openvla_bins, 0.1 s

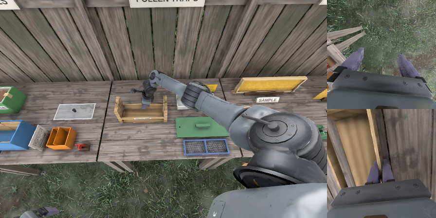R -134 -20 1002, -27 51 82, -3 -85 52, 12. L -466 448 566, 0 51 86, -51 74 -44, 94. Head -59 59. Camera 889, 0 -51 -86

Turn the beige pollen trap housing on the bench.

128 128 128 128 128 128 82 128 128 128 128 128 128 255 128 128
